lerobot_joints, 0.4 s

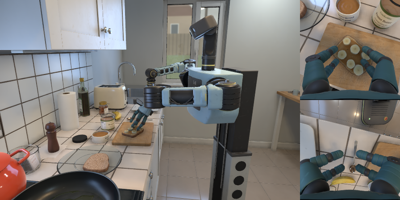R joints 66 116 -68 135 -83 82 110, 282 -419 113, 0 0 -100, 0 100 0, 24, tips 19 -20 109, 19 20 109, -19 20 109, -19 -20 109. L joints 87 -15 -100 90 53 -95 -157, 407 -145 73, 58 6 -81, 11 -99 0, 55, tips 19 35 131, 19 -36 131, -19 -36 131, -19 36 131. Torso joints 747. Base. Camera 428 892 489, -10 -96 -25, -99 11 0
{"right_j1.pos": 65.5, "right_j2.pos": 116.2, "right_j3.pos": -68.0, "right_j4.pos": 134.7, "right_j5.pos": -82.7, "right_j6.pos": 82.1, "right_j7.pos": 110.2, "right_grip.pos": 21, "right_thumb_x.pos": 18.6, "right_thumb_y.pos": -20.3, "right_thumb_z.pos": 108.8, "right_index_x.pos": 18.6, "right_index_y.pos": 19.6, "right_index_z.pos": 108.7, "right_middle_x.pos": -18.6, "right_middle_y.pos": 20.1, "right_middle_z.pos": 108.9, "right_ring_x.pos": -18.6, "right_ring_y.pos": -19.7, "right_ring_z.pos": 109.2, "left_j1.pos": 86.8, "left_j2.pos": -14.6, "left_j3.pos": -99.9, "left_j4.pos": 89.9, "left_j5.pos": 53.5, "left_j6.pos": -94.7, "left_j7.pos": -157.3, "left_grip.pos": 49, "left_thumb_x.pos": 18.6, "left_thumb_y.pos": 35.4, "left_thumb_z.pos": 131.2, "left_index_x.pos": 18.6, "left_index_y.pos": -35.8, "left_index_z.pos": 130.8, "left_middle_x.pos": -18.6, "left_middle_y.pos": -36.0, "left_middle_z.pos": 131.0, "left_ring_x.pos": -18.6, "left_ring_y.pos": 35.7, "left_ring_z.pos": 131.1, "t1.pos": 747.0, "forward.pos": 0.0, "left.pos": 0.0, "turn_left.pos": 0.0}

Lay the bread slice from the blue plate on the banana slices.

{"right_j1.pos": 65.5, "right_j2.pos": 116.2, "right_j3.pos": -68.0, "right_j4.pos": 134.7, "right_j5.pos": -82.8, "right_j6.pos": 82.1, "right_j7.pos": 110.3, "right_grip.pos": 21, "right_thumb_x.pos": 18.6, "right_thumb_y.pos": -20.1, "right_thumb_z.pos": 108.9, "right_index_x.pos": 18.6, "right_index_y.pos": 19.6, "right_index_z.pos": 108.6, "right_middle_x.pos": -18.6, "right_middle_y.pos": 20.7, "right_middle_z.pos": 108.9, "right_ring_x.pos": -18.6, "right_ring_y.pos": -19.9, "right_ring_z.pos": 109.3, "left_j1.pos": 87.1, "left_j2.pos": -2.7, "left_j3.pos": -94.3, "left_j4.pos": 86.6, "left_j5.pos": 66.0, "left_j6.pos": -98.3, "left_j7.pos": -152.8, "left_grip.pos": 49, "left_thumb_x.pos": 18.6, "left_thumb_y.pos": 35.6, "left_thumb_z.pos": 131.2, "left_index_x.pos": 18.6, "left_index_y.pos": -35.2, "left_index_z.pos": 131.6, "left_middle_x.pos": -18.6, "left_middle_y.pos": -36.2, "left_middle_z.pos": 131.2, "left_ring_x.pos": -18.6, "left_ring_y.pos": 35.6, "left_ring_z.pos": 131.2, "t1.pos": 747.1, "forward.pos": 0.1, "left.pos": 0.0, "turn_left.pos": 0.0}
